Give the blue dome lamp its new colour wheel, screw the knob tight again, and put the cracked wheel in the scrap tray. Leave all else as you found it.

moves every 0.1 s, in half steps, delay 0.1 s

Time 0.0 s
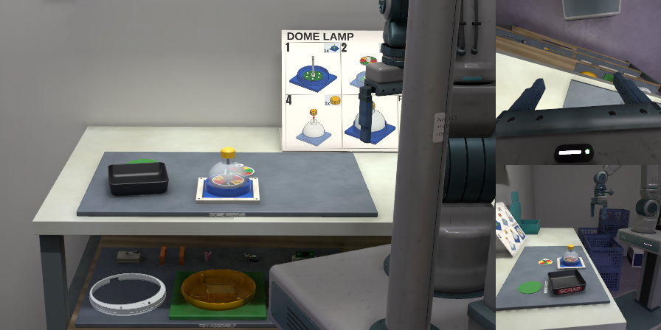C520 R568605590500600500408500460110e572493519

hold
B503500495
B512500482
B523499464
R500502504 B532498448
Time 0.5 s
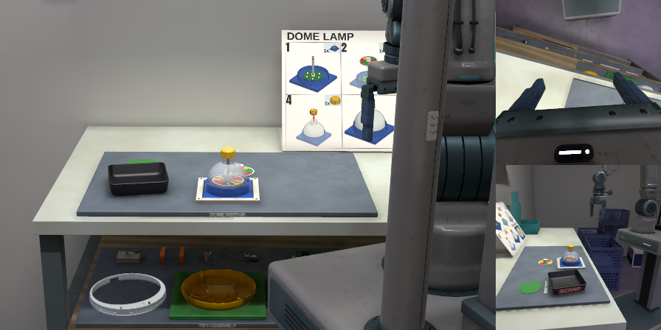C520 R571605594500600501406500465110e572493524

B539498438
R502500500 B542498436
B542498436
R502500500 B538498441
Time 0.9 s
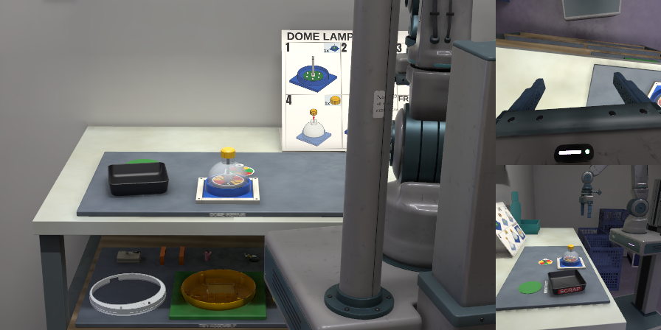C520 R585605611500600500401500483110e572493541

B531498452
B521499468
B509499487
R496498498
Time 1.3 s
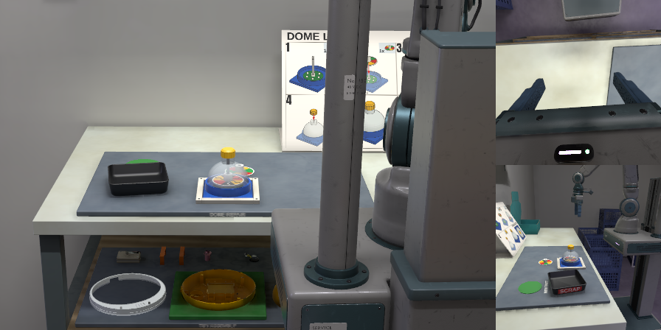C520 R595605619500600500400500494110e574493551

hold
R500500500
hold
hold
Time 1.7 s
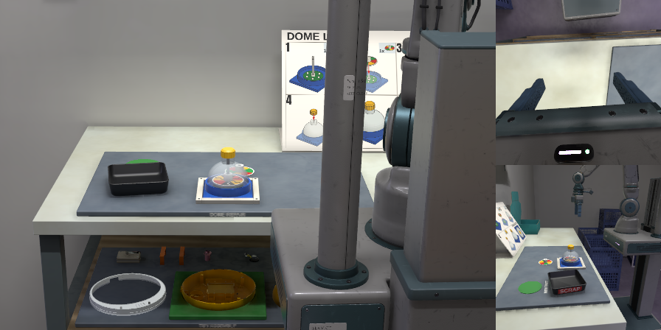C520 R594605619500600500400500494110e574493551

hold
hold
R484500503500512500460 B500500500
R463500505500526500460
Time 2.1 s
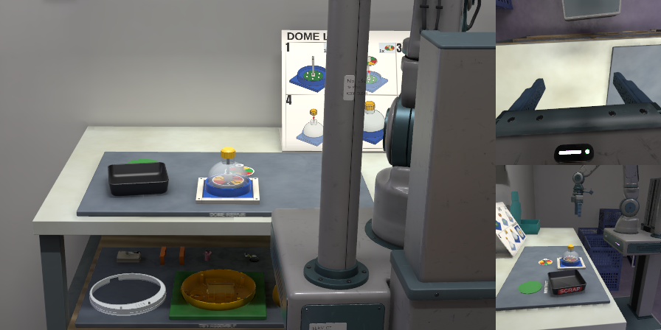C520 R591605619500600500400500500078e574493551

R437500509500538500460
R417500513500546500481
R407500514500550500500
R402500516500552500500
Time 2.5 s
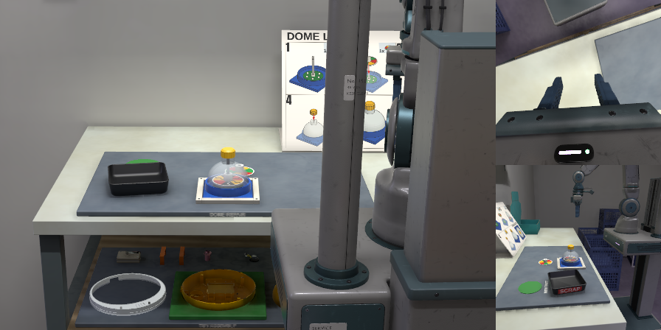C520 R576605621500600500405500530050e572493551

R400500516500550500500
R400500516500550500500
R400500516500550500500
R400502516500550502500
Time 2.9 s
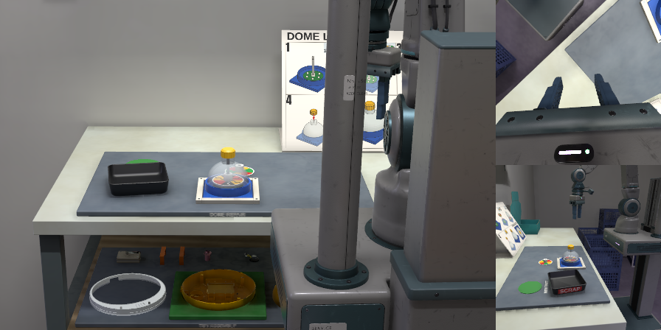C520 R554605624501600500422501563050e568494555

R400504516502550502500
R402504516502552500500
R402504516500552500500
R400508516500550502500
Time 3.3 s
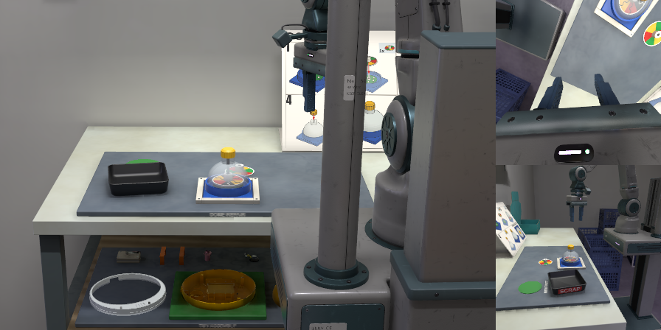C520 R532606628501600500452501588050e563496564

R400510516500550502500
R402512516502550500500
R402514516502550500500
R402520516500550502500
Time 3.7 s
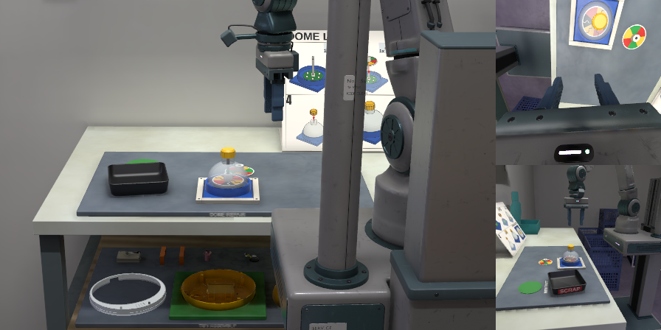C520 R507609631500600500492500600050e554501573

R410528515500550502500
R423534512502550500500
R449534506502542500500
R476528504502532500500
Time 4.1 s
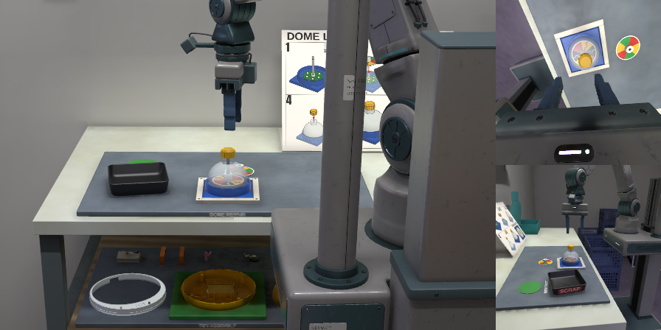C520 R493616633501600500523500597050e542507580

R492516503500518502500
hold
hold
hold
hold
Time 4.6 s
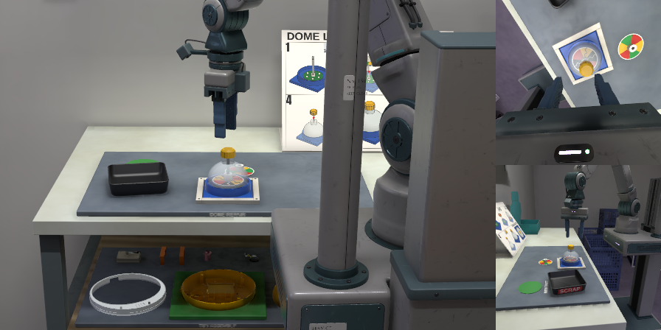C520 R492618633500600500531501595050e541508581

R505514510500512500491
R506528521502522500500
R504542520500526500500
R503548510500528500500
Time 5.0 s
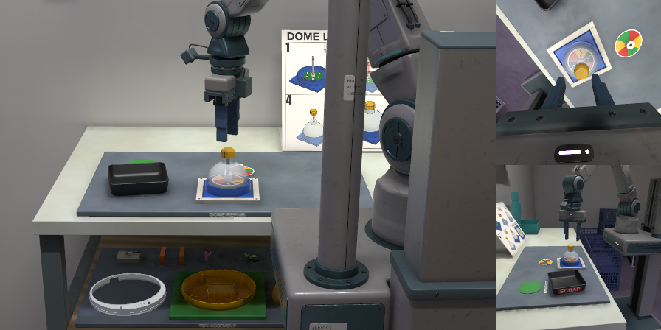C520 R493623637500600500543500590041e539510584

R502542504500528500500
R500530502502524500500e478510502
R500516500502514500500e484504497
R500504498e494502496
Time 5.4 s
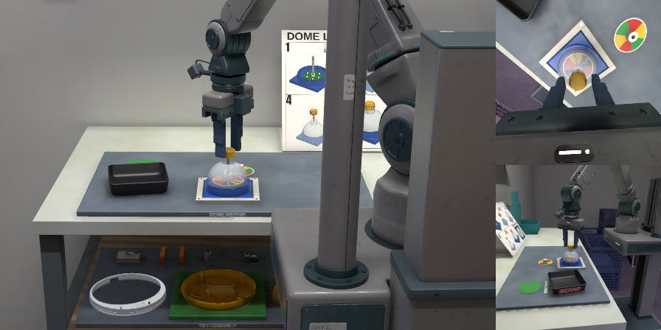C520 R493630637500600500558500582041e534513585

hold
hold
R500498500500500500460
R500500500500500500460
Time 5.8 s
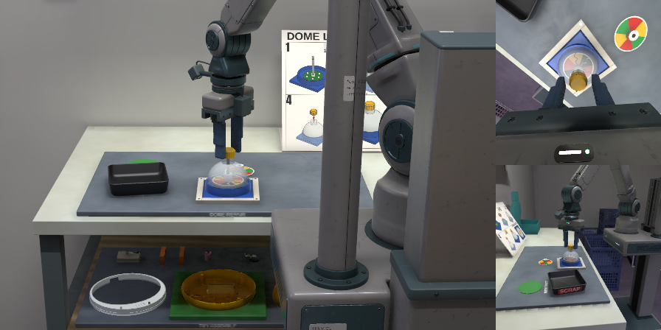C520 R493630637500600500558500582038e534513585

R500500500500500500462
hold
R500500500500496500500
R500500500500470500500
R500500500500438500500
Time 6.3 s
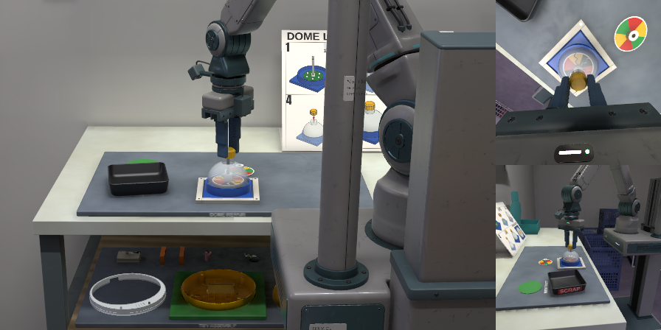C520 R493630637500600500555500584027e535513586

R500500500500412502500
R500500500500396502500
R500500500500390500500
R500500498500390500500
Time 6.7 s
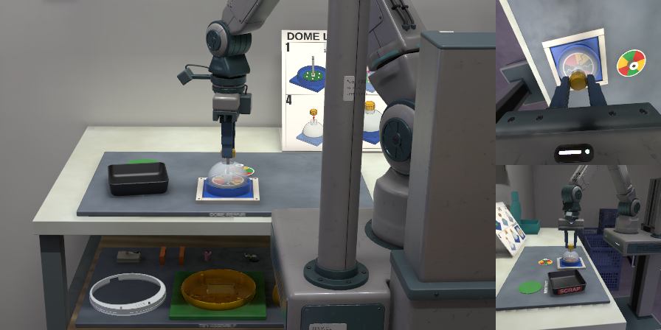C520 R493630637499600500489500599027e540514589

R500500498500390500500e532506527
R500500498500390500500
R500500500500390500500
R500500498500390500500
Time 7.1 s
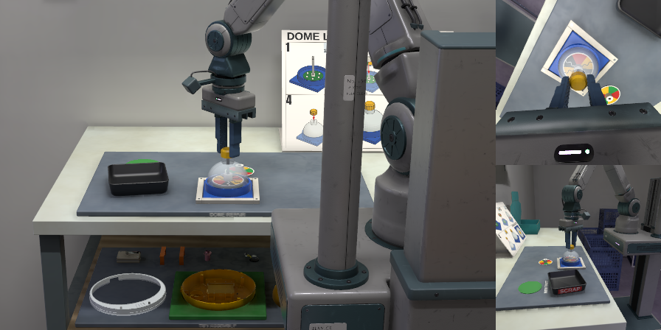C520 R493630637500600501419499559027e546515594

R500500498498390500500
R500500498498390500500
R500500500500390500500e534516529
R500500498500390500500
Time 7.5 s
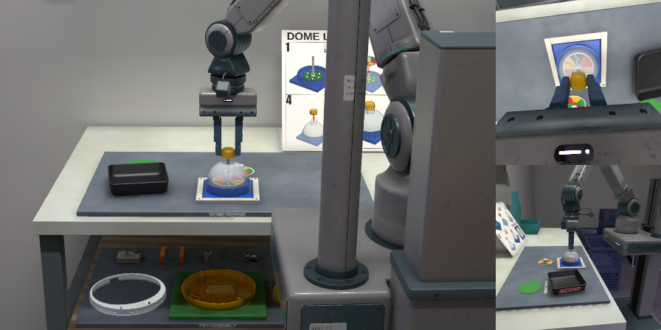C520 R493630637500600501405500469027e553517600

R500500498500390500500
R500500498500390500500
R500500498498390500500
R500500500498390500500e535526533
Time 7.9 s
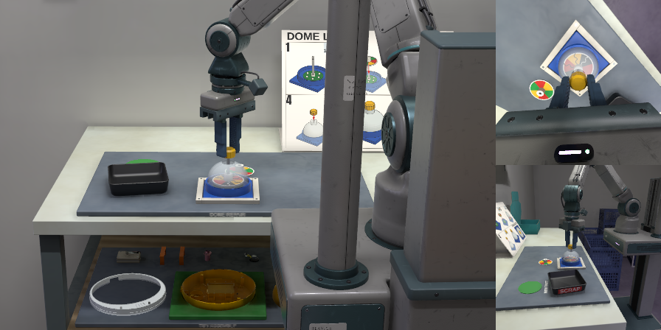C520 R493630637500600501450501413027e559521605

R498500498500390502500
R498500498500390502500
R500500498500390500500
R500500500500390500500
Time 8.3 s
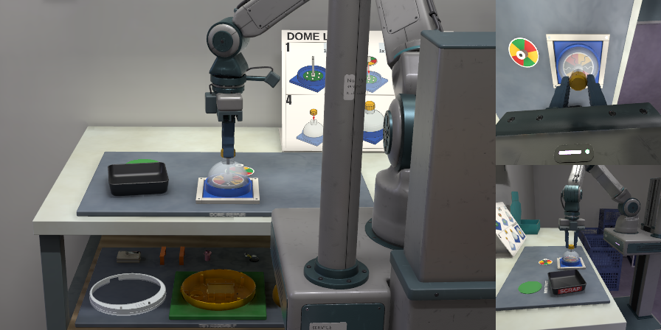C520 R493630637499600501531501405027e565526611

R500500500500390500500e530536529
R500500500500390500500
R498500500500390500500
R498500498500390500500
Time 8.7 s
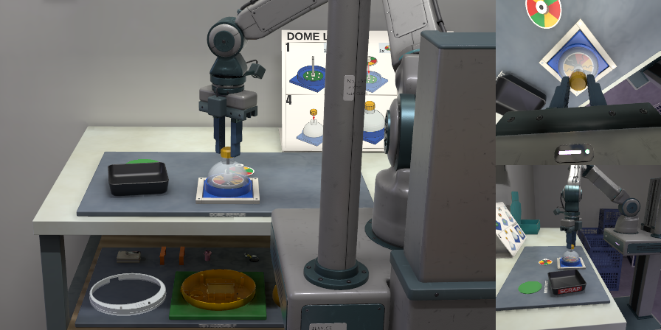C520 R493630637500600500591501459027e571534617

R498500498500390502500e526536524
R500500500500390502500
R498500500500388502500
R498500500502392502500e521538518
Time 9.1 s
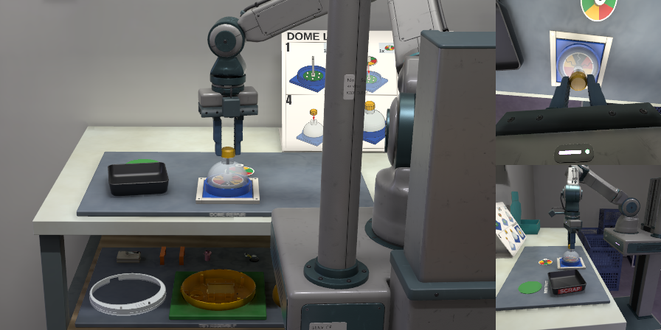C520 R494630637500600500587500549027e575541621

R498498500502404502500
R498500500500422502500
R498500500500456500500
R500500500500486500500
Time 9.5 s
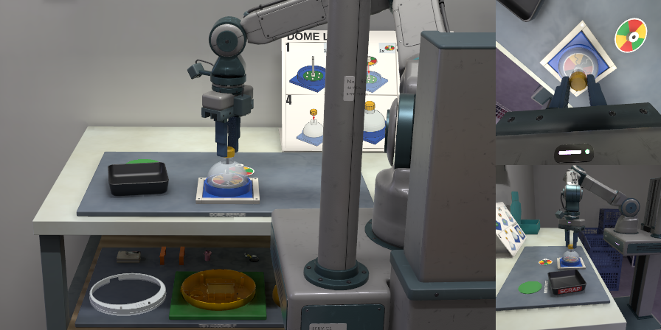C520 R493630637499600501549500587027e577546623

hold
hold
hold
R500502498500500500511
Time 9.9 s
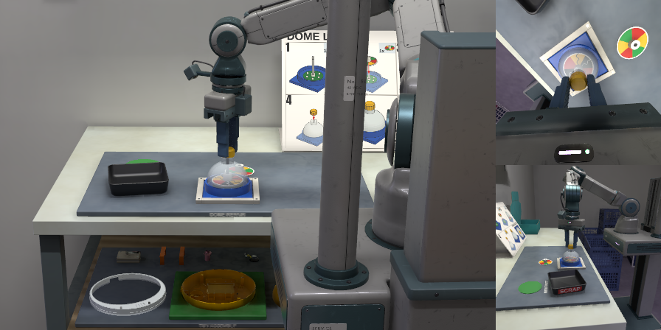C520 R493630637499600501547500589027e578546624

hold
R500500500
hold
R500500500500506500500
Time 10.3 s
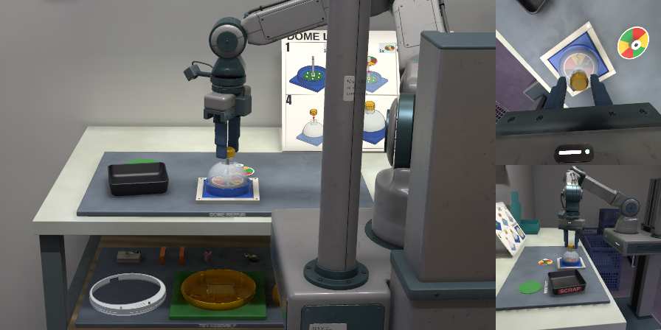C520 R493630637499600501547500588038e578546624

R500500500500532500500
R500500500500562500500e495486494
R500500500500586500500
R502500500498602502500
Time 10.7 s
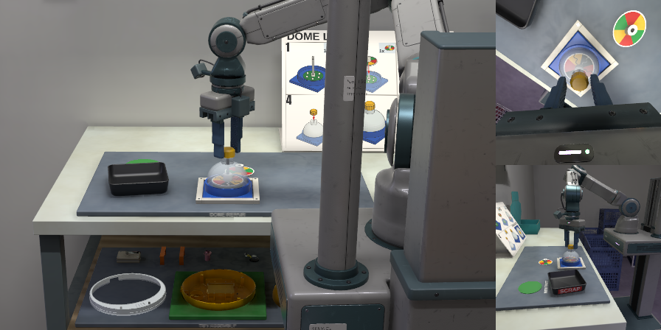C520 R493630637499600501584500554038e576543622

R502500500498610502500
R500498500500610500500e483468483
R500498500500610500500
R500500500498610500500
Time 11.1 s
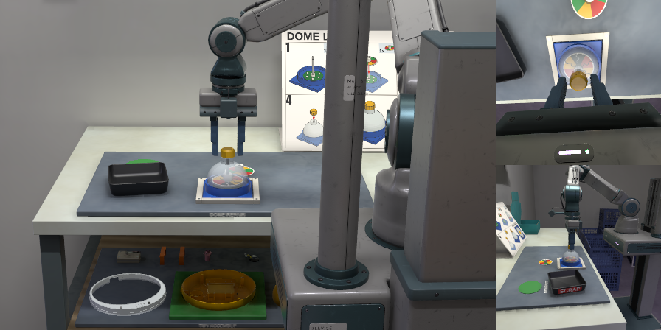C520 R493630637499600501596501473038e572535618

R502500500498610500500
R500500500500610500500e478468476
R500498500500610500500
R502498500500610500500
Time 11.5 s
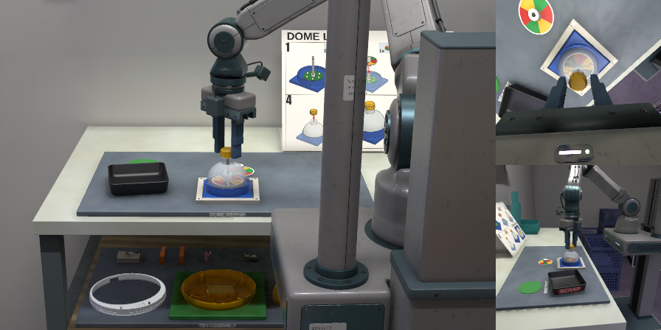C520 R493630637499600501554501416038e567528613

R500500500500610502500
R500500500500610502500e476476476
R502500502498610500500
R502500502498610500500
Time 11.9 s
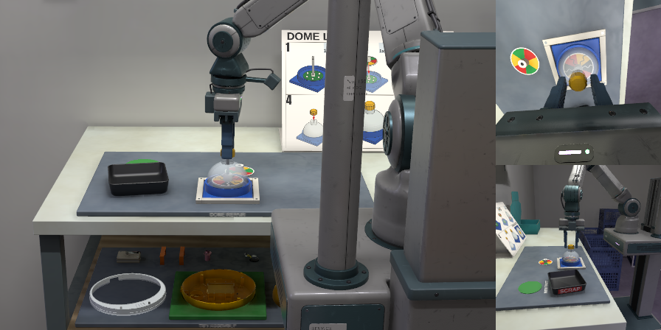C520 R494630637499600501474500403038e561522607

R500498500500610500500
R500498498500610500500
R500500500500610502500e474484478
R500500500500610502500
